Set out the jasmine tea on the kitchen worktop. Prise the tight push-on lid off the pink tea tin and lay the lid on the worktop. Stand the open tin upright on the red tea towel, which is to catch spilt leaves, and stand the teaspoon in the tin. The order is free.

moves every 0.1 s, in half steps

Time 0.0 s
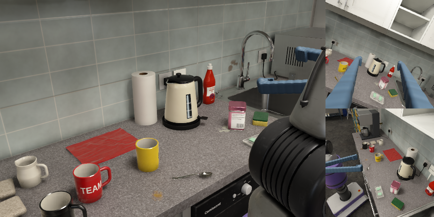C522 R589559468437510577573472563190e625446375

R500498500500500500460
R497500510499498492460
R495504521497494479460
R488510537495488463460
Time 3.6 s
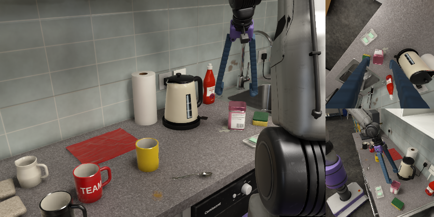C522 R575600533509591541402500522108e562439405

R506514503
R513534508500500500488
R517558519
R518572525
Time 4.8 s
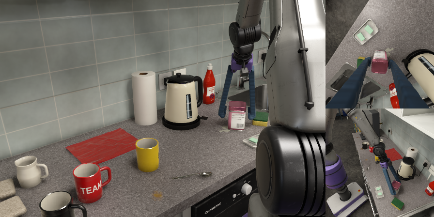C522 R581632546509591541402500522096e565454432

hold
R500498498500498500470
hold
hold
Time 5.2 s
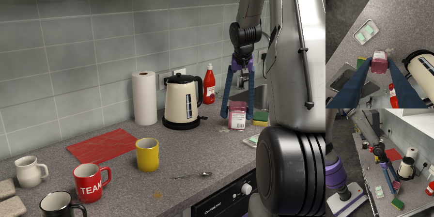C522 R581632545509591541402500521073e566454432

hold
hold
hold
R500496500500500500492
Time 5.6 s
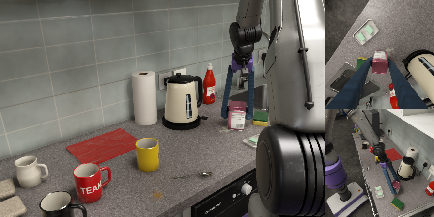C522 R581632545509591541402500521073e566454432

R500494500
R500476500
R496456497
R474438484500496500500
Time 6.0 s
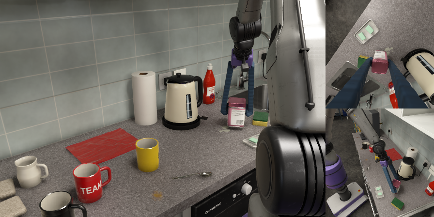C522 R580626545509591541402500520073e565452429

R448432472500490500500
R425442460500486498500
R414456455500484500500
R408464452498482502500
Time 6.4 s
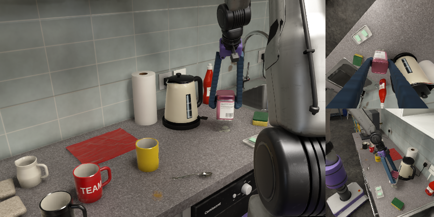C522 R563615537506590543401501510073e559444416

R408464452498482502500
R406466453498482502500
R404470453498482502500
R402474455497480504500
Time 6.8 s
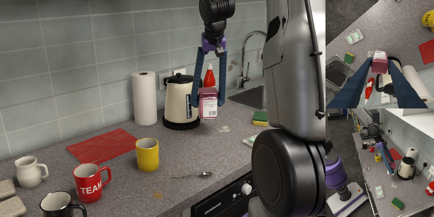C522 R542608526501590543400502497073e552439405

R401478457497480504500
R399484458497480504500
R397486460499480504500
R396492462499480504500
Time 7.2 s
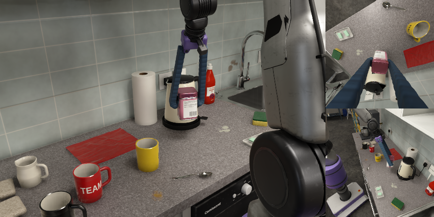C522 R520605518494590543402502483073e547436398

R396496464497480504500
R394500468497480504500
R393506470497480504500
R393512472497480504500
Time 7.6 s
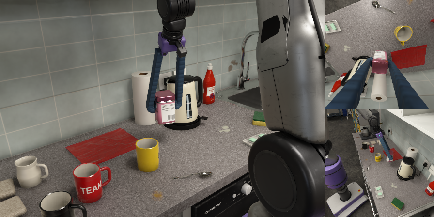C522 R497606511488591541405502469073e540436396

R393516474497480504500
R394520476499480504500
R394524478499480504500
R396526480499480504500
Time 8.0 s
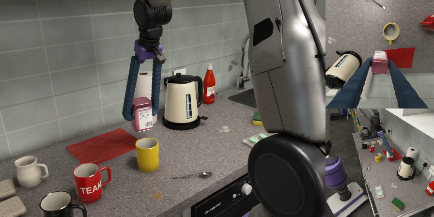C522 R475611507483591538410501456073e532439399

R395532482497482504500
R395534484499482504500
R397534485500482502500
R405540484500482502500
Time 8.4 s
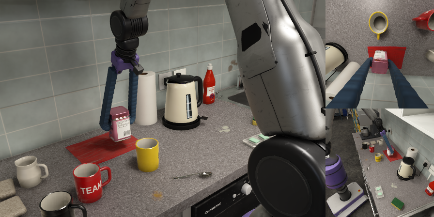C522 R452619503478591535417501445073e520445405

R417544487499484504500
R447546492499490504500
R479544495
R496534497
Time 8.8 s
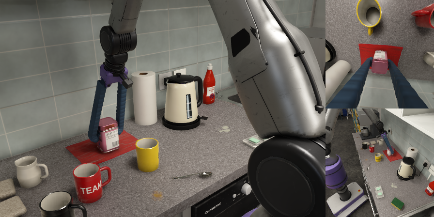C522 R443630502475591534420500440073e511451411

R500520500
R502508498500500500500
hold
hold
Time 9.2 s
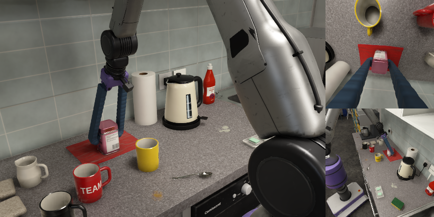C522 R443632502475591534420500440073e510452412

hold
R500502500500500500510
R502502498500500500504
hold
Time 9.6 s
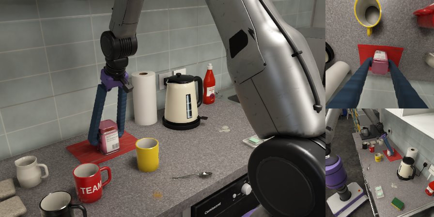C522 R443633502475591534420500440077e510452413

hold
hold
R500496500
R495496505
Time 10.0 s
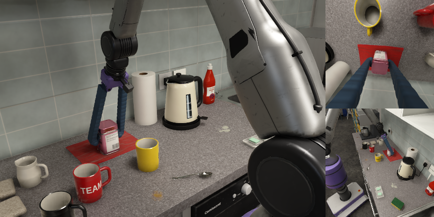C522 R442632502475591534420500440077e510452413

R485494516
R478494523
R478496523
R483490518
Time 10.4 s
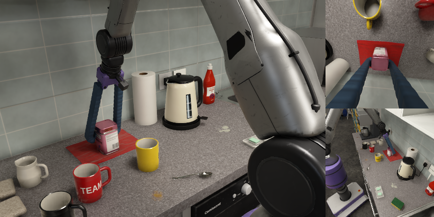C522 R438632507475591533420500440077e508454415

R493482507
R500482500
R502488498
hold
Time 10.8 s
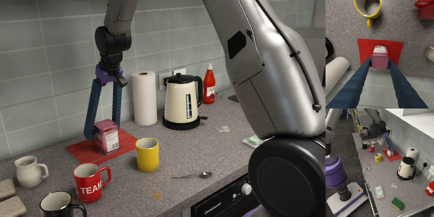C522 R438629508475591534420500440077e508454414

hold
hold
hold
R502496500500498500500
R502494500
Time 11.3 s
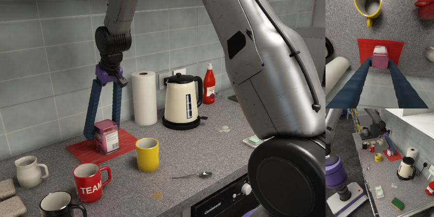C522 R438629508475591534420500439077e508454414

hold
hold
hold
R502494500
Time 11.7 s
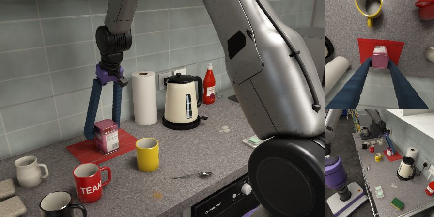C522 R438629508475591534421500439077e508454414

R502490500500500500490
hold
hold
R500496498
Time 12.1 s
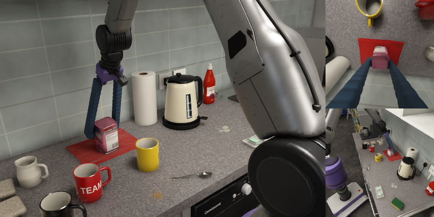C522 R438629508475591534421500439073e509454414

hold
hold
hold
R502500500504500503500
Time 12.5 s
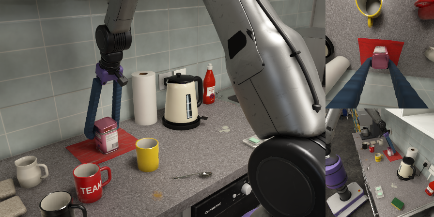C522 R437629508474591534421500439073e509454414

R502502500507500505500
R502502502509500507500
R499502504513500510500
R498502502514500512500
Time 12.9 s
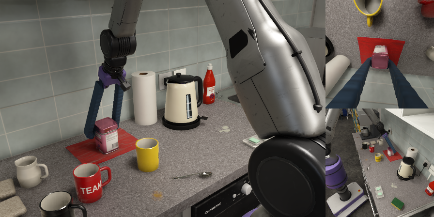C522 R437628509470587540421500439073e509453413

R500500500516500513500
R500502502514502512500
R499502504513502510524
R500500502509500507500
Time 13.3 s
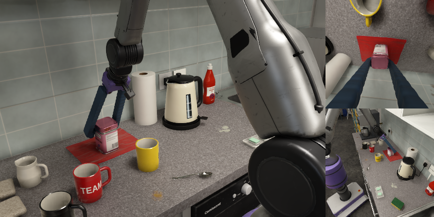C522 R437628509465581547420500439081e510452412

R500498500
R502494498
R503492496
R507486491496500497500
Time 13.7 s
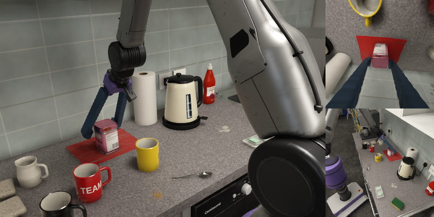C522 R437627508464580547421500439097e510452412

R513474484493500495500
R518462476489500492500
R523458471487500490500
R520464475489500490500
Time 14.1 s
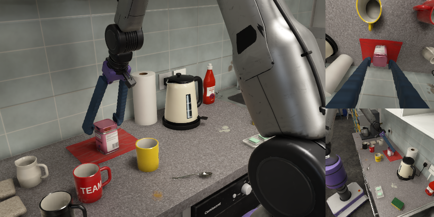C522 R441620504469585541420500439097e515447406

R515472480491500493500
R508484489
hold
hold
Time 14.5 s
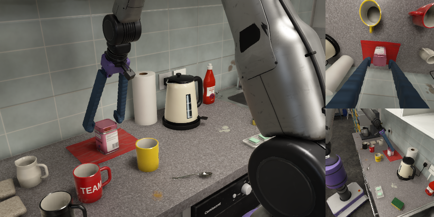C522 R442617502471587539420500439097e517445403

hold
hold
hold
R502498498500500500479
hold
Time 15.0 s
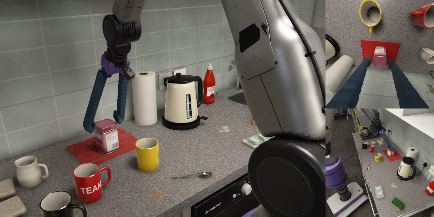C522 R442617501471587539420500439089e517445403

hold
hold
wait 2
R502488500
R502476500
